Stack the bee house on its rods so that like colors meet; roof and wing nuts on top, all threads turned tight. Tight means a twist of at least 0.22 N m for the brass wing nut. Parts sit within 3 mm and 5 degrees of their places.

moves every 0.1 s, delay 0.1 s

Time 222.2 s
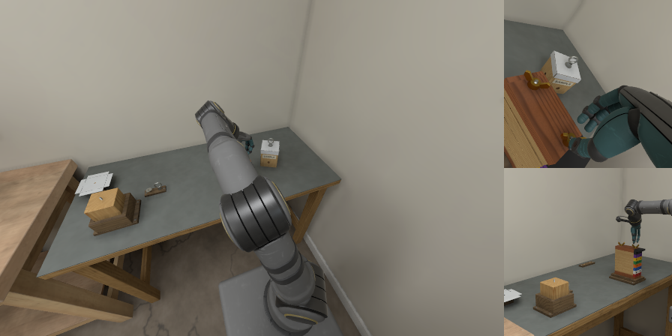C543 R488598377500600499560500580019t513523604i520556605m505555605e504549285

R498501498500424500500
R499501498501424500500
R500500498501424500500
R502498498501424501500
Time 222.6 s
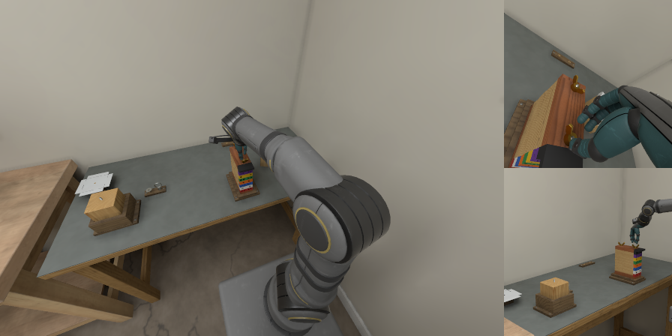C543 R487598376501600500482500598019t513523604i520556605m505555605e529546282

R503498499500424501500
R503500500500424500500
R503503501500424500500
R502504502500424500500
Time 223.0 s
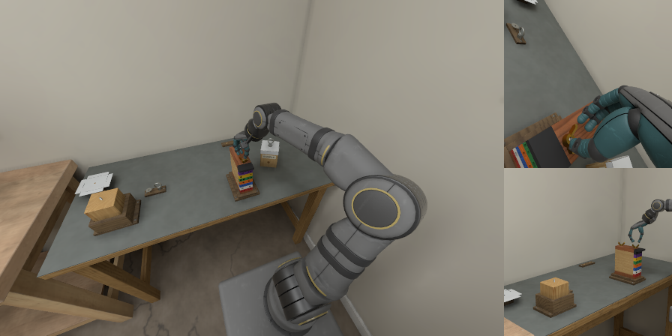C543 R488597376500600500422500563019t513523604i520556605m505555605e551555295

R502504502500424500500
R502503502500423500500
R502504501500427500500
R501512501499449500500
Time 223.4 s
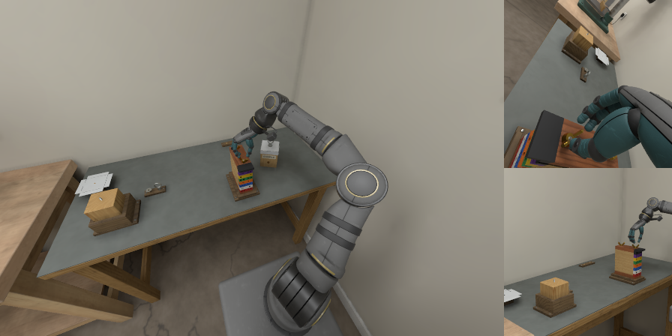C543 R489598376500600500401500486019t513523604i520556605m505555605e552571318

R501519500499477500500
R500517499500513500500
R500510499500541500500
R499503499501559500500e527466447
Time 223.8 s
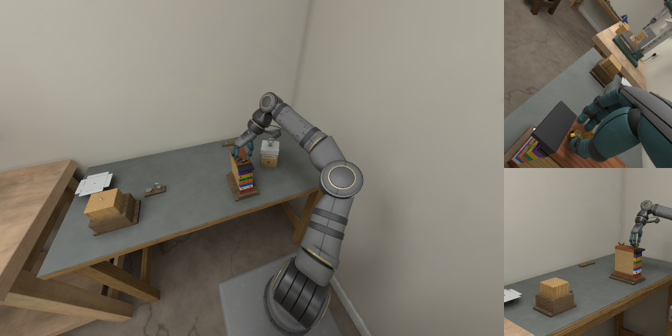C543 R489603376500600500401500487020t512523604i520556605m505556605e553573319

R499500500500567500500
R498500500500570500500t501500500
R498500500500570501500m500499500
R498500501501570501500
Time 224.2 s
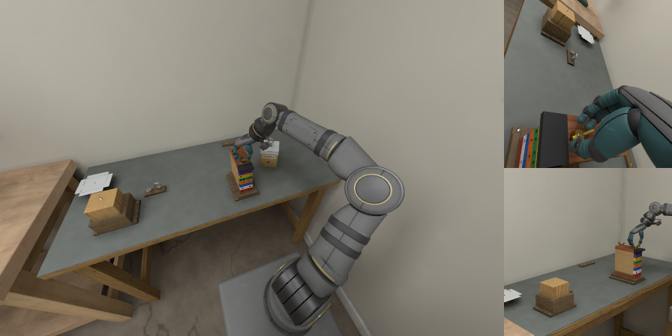C543 R488602376501600500418501557021t512523604i520556605m505557605e554559300

R498500501501570501500
R498502502500570500500
R498504503500570500500t502501500m500498500
R499505504499570500500
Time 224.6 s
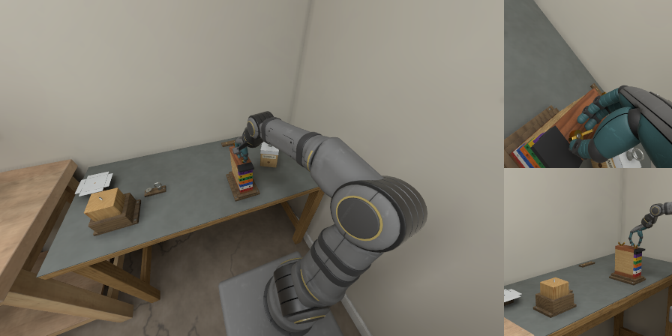C543 R488602376500600500470500595021t512523604i520556605m505557606e533546282

R500504504500570500500m500497500
R501502504501570501500
R501500503502570500500m500498499
R501499503502570500500e423519516
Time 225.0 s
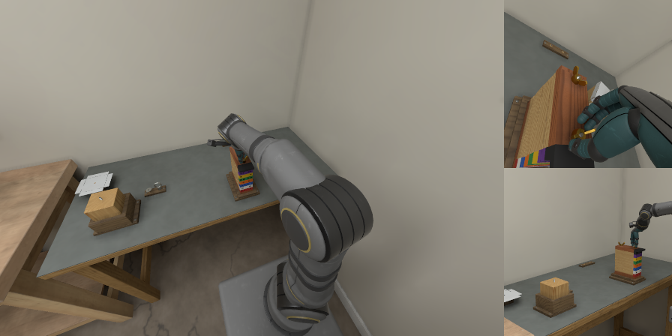C543 R488603377500600499543501590020t513523605i520556605m506555606e513547283

R501499502501570500500
R501500502501570500500e432537535
R501501501500566500500
R500502501500548500500
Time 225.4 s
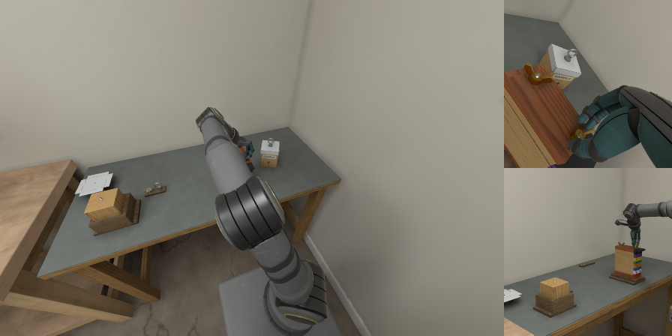C543 R488603378500600501593500537020t513522605i520556605m506556605e491556291

Rt501502500
R500501500499511500500m499498499
hold
hold
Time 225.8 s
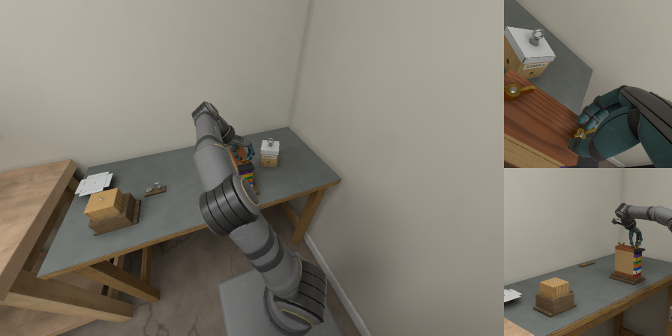C543 R488603378500600500599500513019t513524605i520556605m505556605e486562297

Rt500501500
hold
R501494500500495500500
R500485500500488500500t500500499
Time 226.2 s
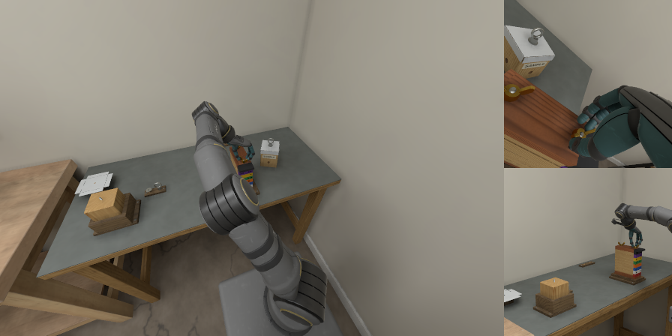C543 R488603378500600500599500515019t513524605i520556605m505556605e487562297

R500481499500472500500e520478479
R500485499500454500500e537467467
R500492499500439500500t499499500m500500501e556461461
R500498498500430500500m500501501e573463465
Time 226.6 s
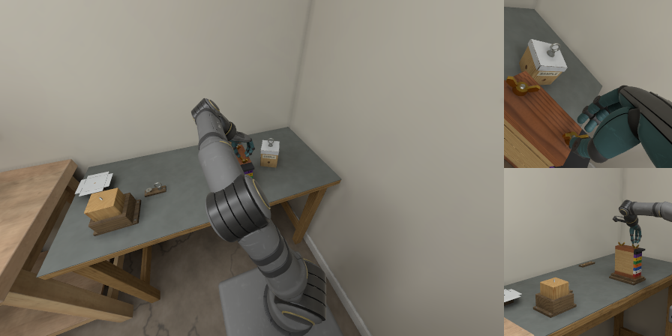C543 R488598378500600500586500551018t513524604i520556605m505554605e495553289

R499500498500426500500
R499501498500425500500
R499501498500425501500
R500500498501425501500e568499497
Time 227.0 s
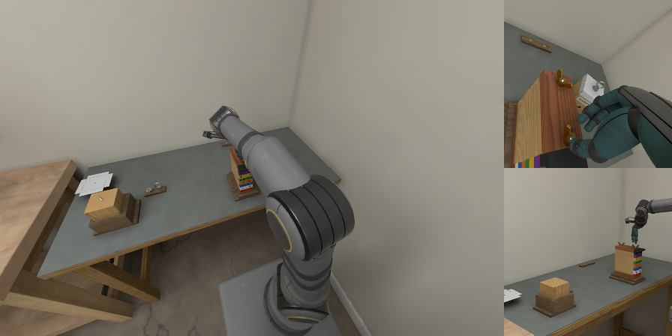C543 R488598377500600499524501597019t513523604i520556605m505555605e520546282

R501499498501426501500
R502498499501426500500
R503498500501425500500e568525541
R503500501501425500500
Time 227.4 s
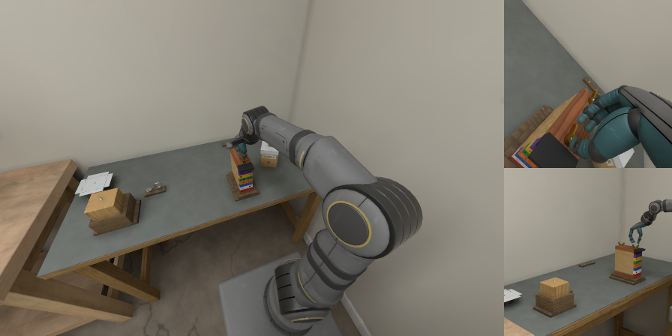C543 R488597376500600500447500585019t513523604i520556605m505555605e539548286

R503503501500424500500
R502505502500425500500
R502504502500424500500
R502503502500425500500
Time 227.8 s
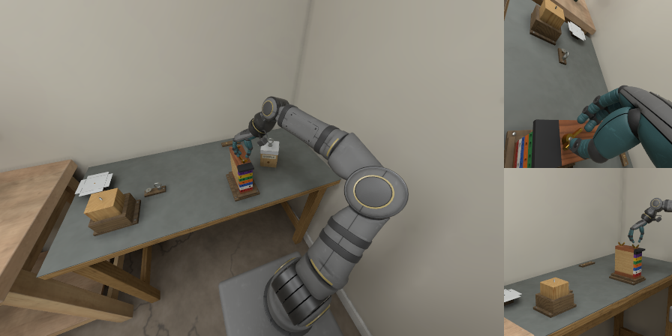C543 R488598376500600501401500510019t513523604i520556605m505555605e554564307

R502508501499438500500
R501516500499463500500
R500518499499497500500
R500513499500532500500e522486473
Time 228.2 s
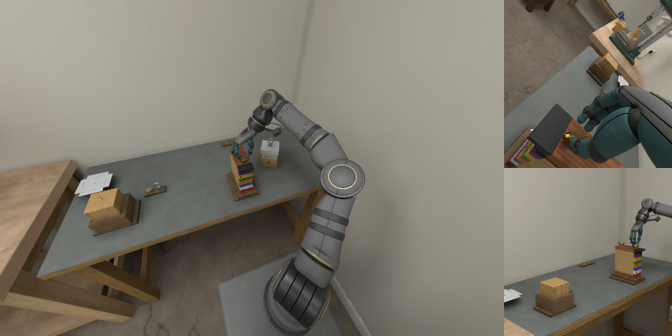C543 R489602376500600500404500473019t513523604i520556605m505555605e550573321

R499506499501557500500
R498501499501571500500
R498500500500576500500
R498500501500577501500m501500499
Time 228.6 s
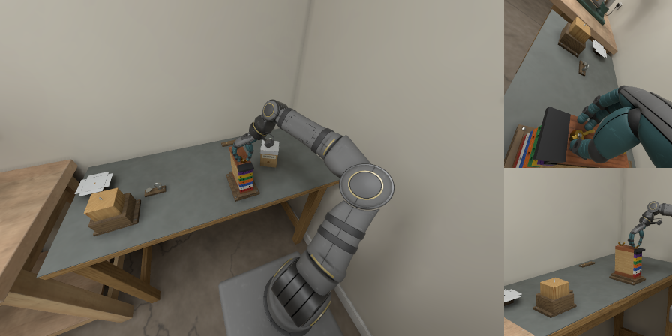C543 R488602376501600500410501544021t512523604i520556605m505556606e554561303

R498500501500578501500t501500501
R498502502501577501500m500499499
R498505502500577500500t502501500
R498507504499577500500m499497499
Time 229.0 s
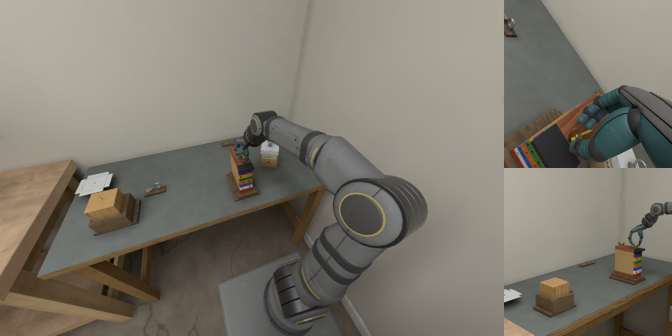C543 R488602376500600500462500592022t511522605i520556605m506557605e534547283

R500506504499577501500
R500502505501578501500t502501500
R501500504502578500500
R501499503502579499500m500498500
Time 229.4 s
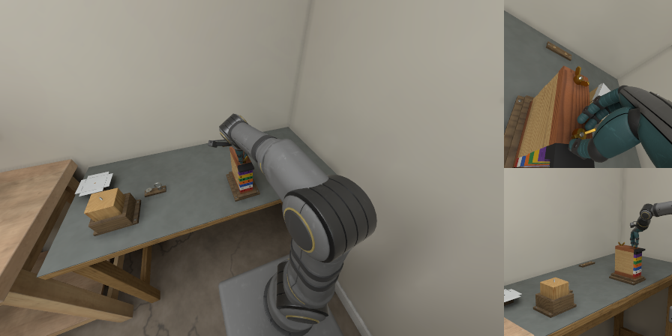C543 R488603377500600499542501591020t513523605i520556605m505556605e514546283

R501499503501578499500m500498500
R502500502501578499500
R501496501501560500500t501502500
R500488500500529500500e480519523
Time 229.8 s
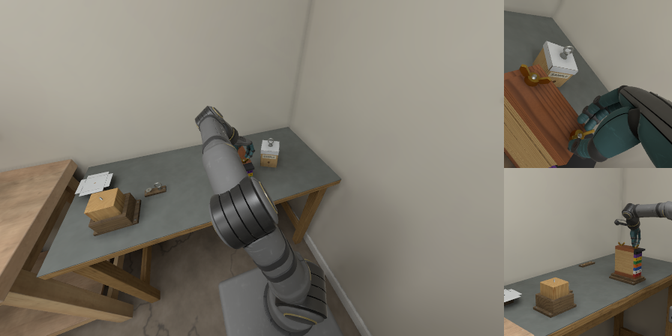C543 R488603378500600500595500531020t513522605i520556605m506555605e489558292

R499483500500492500500e508493496
R500485499499460500500t500502499e533472474
R500492498500440500500t500501499e555463463
R500498498500429500500t499499500m500501500e575463465
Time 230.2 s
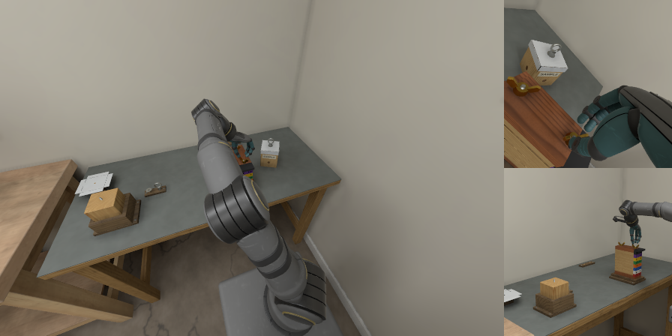C543 R488598378500600500586500551018t514525604i520556605m505554605e495554288

R499501498500425500500
R499501498500424500500
R499501498500424500500e582491493
R500500498500424500500
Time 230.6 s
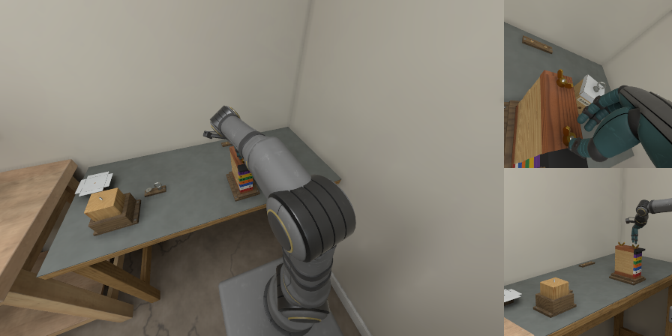C543 R488598377500600499523501597020t513523605i520556605m505555605e521546282

R501499498501424500500
R502498499501424500500e568517526
R503499500501424501500
R503501501500424501500
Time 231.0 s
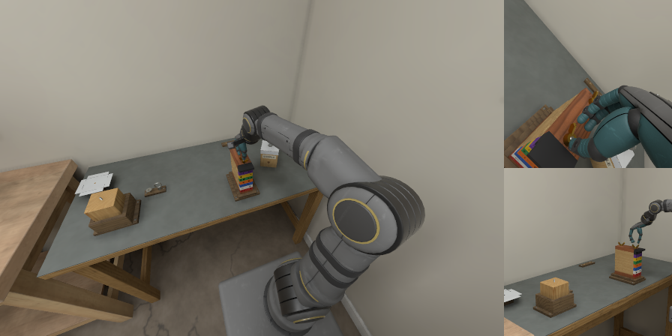C543 R488597376500600500445500583020t513523605i520556605m505555605e542549287

R503504501500424500500
R502504501500424500500
R502504501500423500500
R502503502500423500500
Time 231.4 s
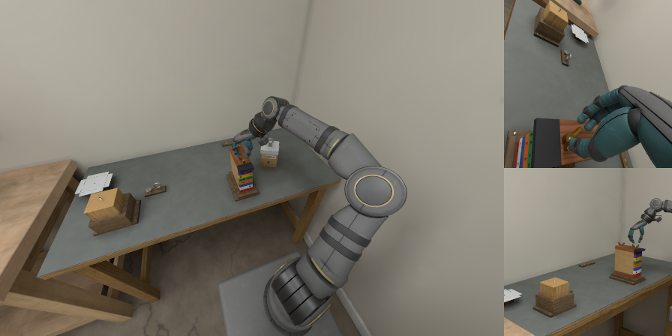C543 R488598376500600500401500517020t513523605i520556605m505555605e555565309

R502508501500437500500
R501516501500462500500
R500518500500496500500
R500513499500529500500
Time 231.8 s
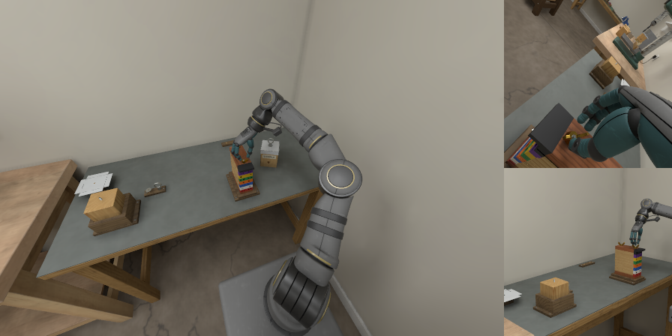C543 R489602376500600500406500465020t513523605i520556605m505555605e549575322

R499506499500551500500e528473456
R499501499500564500500e521461443
R498500500500568501500
R498500500500570501500m500499500
